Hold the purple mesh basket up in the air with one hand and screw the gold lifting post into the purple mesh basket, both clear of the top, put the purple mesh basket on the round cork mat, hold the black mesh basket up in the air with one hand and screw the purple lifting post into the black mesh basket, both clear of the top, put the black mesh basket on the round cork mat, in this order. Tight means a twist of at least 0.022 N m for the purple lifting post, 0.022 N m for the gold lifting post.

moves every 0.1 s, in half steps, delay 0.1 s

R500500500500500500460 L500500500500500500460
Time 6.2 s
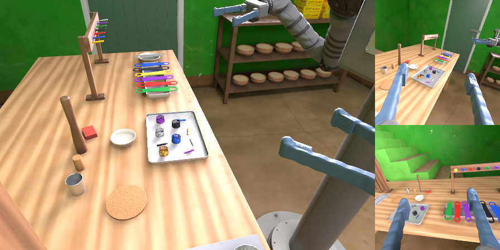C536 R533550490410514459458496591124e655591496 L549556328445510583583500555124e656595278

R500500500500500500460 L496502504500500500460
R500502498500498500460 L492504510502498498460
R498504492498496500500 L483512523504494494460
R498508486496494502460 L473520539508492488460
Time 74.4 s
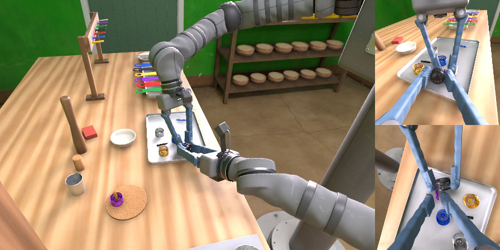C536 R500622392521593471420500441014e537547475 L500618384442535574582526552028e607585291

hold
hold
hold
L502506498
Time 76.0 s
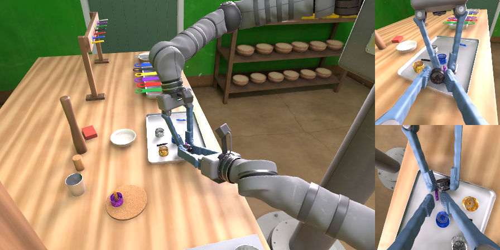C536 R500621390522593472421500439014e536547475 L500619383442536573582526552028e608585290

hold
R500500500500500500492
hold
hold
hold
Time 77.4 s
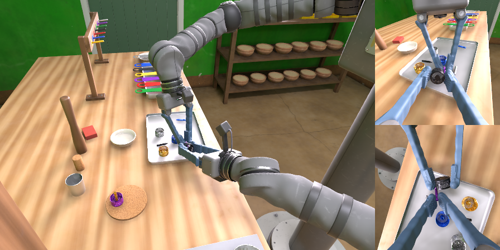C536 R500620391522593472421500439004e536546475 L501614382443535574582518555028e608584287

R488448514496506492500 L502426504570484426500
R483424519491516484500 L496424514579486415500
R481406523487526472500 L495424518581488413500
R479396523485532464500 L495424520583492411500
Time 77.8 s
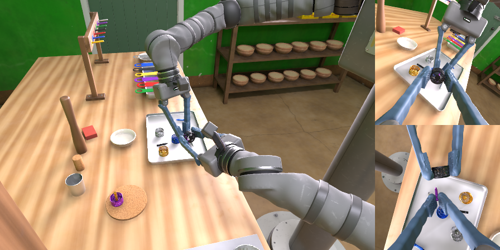C536 R498610393526591467417503445004e536542478 L501601382451527583570455556028e607583289

R479392523485534460500 L495424520583494411500
R479390521485534458500 L493424520583500413500
R479394521487532456500 L493424520583504415500
R481404519487528460500 L493426522585508415500e490524556
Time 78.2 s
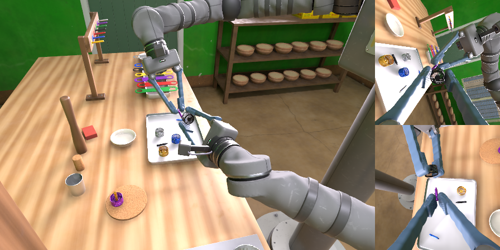C536 R494590398538579451410520463004e536537480 L500587386458507591527406520028e604585295

R485420517491522466500 L491428522583512419500
R488442512493514474500 L489440524572514434500
R492460506495510482500 L487456526555512452500
R496476502498506488500 L491476522531508473500
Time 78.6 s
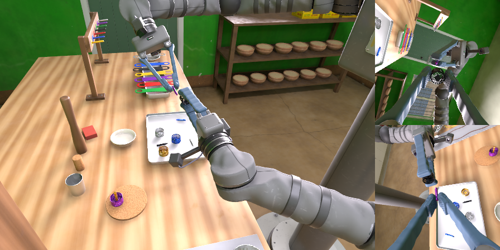C536 R491576400545567442411536473004e535534479 L498575390463481591479406472028e602589306

R498486504 L495488516514502488500
R498494502500502496500
hold
hold
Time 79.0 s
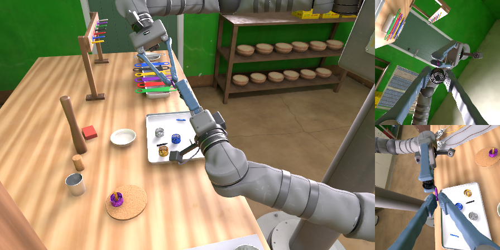C536 R491574401547565440412540475004e534533478 L497573393463476590471412464028e601589308

hold
R504500500 L500500500
R508498500
R520496497500502502500
R528494493
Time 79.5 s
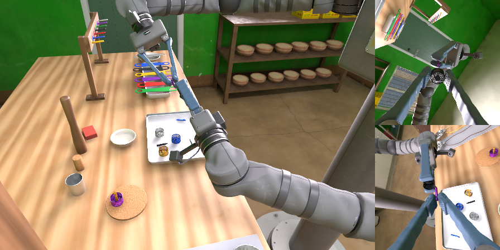C536 R492574401547565440412540475004e535533480 L497573393463476590471411464028e601589308

R528496487
R519500483
R513502484
R508502486
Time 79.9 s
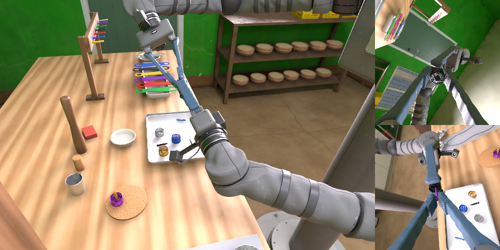C536 R496573398546565440411539476004e536535483 L497573393463476590471411464028e601589308

R504502490
R502502492
R502502496
L500498502498500506500
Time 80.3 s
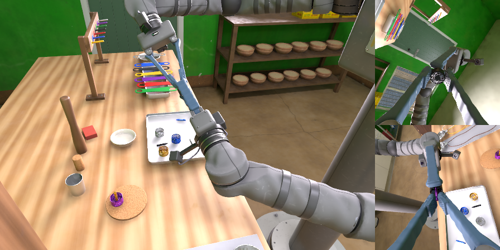C536 R497573397546565440411539475004e536535482 L497573392463476590471411464028e601589308

L500498504481490543500
L498498504465478583500
L498498504454470612500
L500498504450468622500
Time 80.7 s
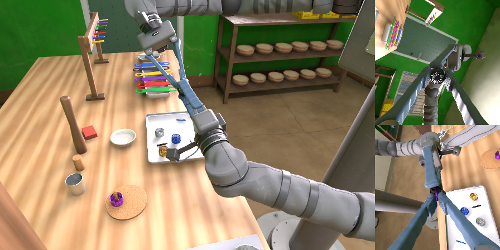C536 R497573397546565439411539476003e536535483 L497573392463476590503403476028e602590310

L500498502448466624500
L500498502448466624500
L500498502448468624500
R502502498 L498498504448468624500
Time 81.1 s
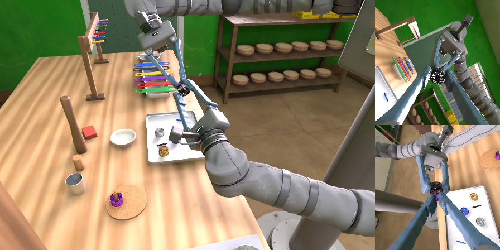C536 R497573397546565439411539475003e536535483 L498573392463476590573432512028e603592313

L498498504450468624500
L500498504450466624500
R502502500 L500498504448466624500
R500500500 L500498502448466624500
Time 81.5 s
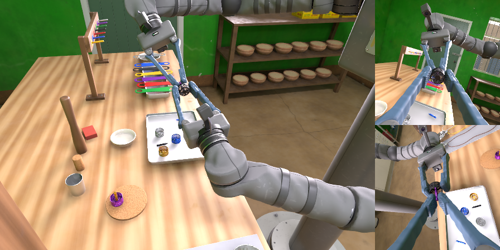C536 R497573397546565439411539475003e536535483 L498573392463476590591509540028e603593316

R498500504 L500498502448468624500
R498500504 L498500502452470616500
L500500502467478579500
L500500500
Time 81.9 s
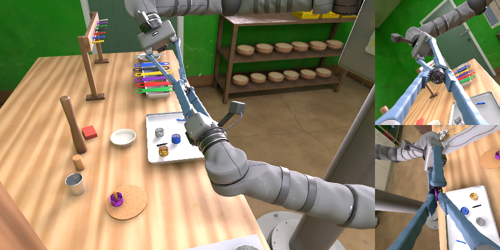C536 R497573397546565440411539475004e536535483 L497572393463476590549577540028e603593318

hold
L500500498500500502500
hold
hold
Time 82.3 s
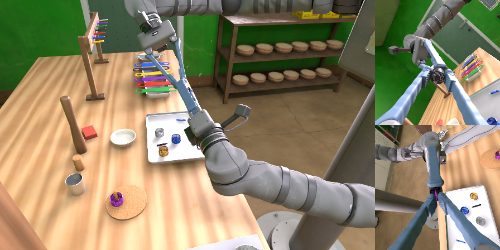C536 R497573397546565440411539475004e536535483 L497573393463476590540583539028e603594318

R500500502500502500510
hold
hold
hold
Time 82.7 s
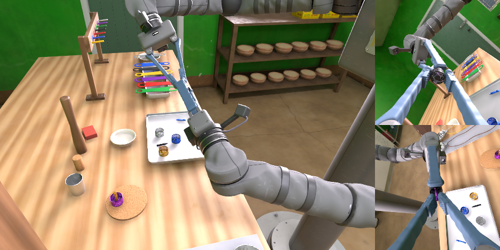C536 R497573397545565439411539476004e537535483 L497573393463476590540583538028e603593318

hold
hold
L500500500504502494500
L500500502519512455500e500502504
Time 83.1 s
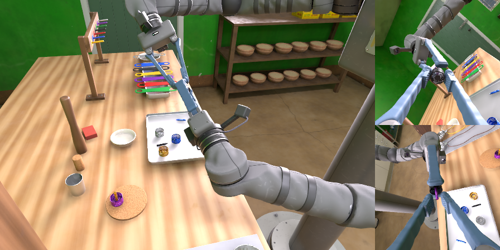C536 R497573398545565439411539476016e537535483 L497573393463476590541582539028e603594318

R498500500498500500500 L500500502537524415500
R498500500494498500500 L500500500548530386500
R498500500488498502500 L500500500552532376500
R500498500482496505500 L500500500552534374500
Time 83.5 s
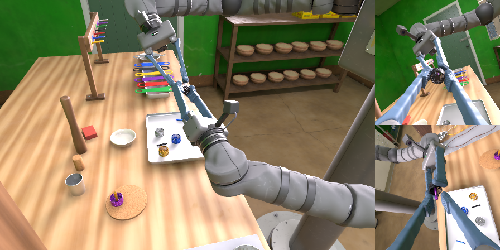C536 R496573397546563437411538474016e537536483 L497573393463476590585531543028e603593317

R498498502478494509500 L500500500554534374500
R498498500472490513500 L500500500554534374500
R498500498467488519500 L500500500552534374500
R498500498463486523500 L498500498552534374500e496492486
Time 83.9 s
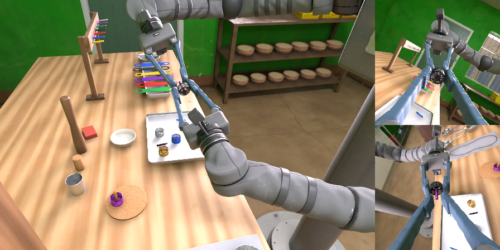C536 R496573398545556430410526464016e539539486 L497573393463476590583448520028e603592314

R498498498463484527500 L498500500554534374500
R498498498463484529500 L500500500554534374500
R500498498463484531500 L500500500554534374500
R500500498463486531500 L500500498552534374500
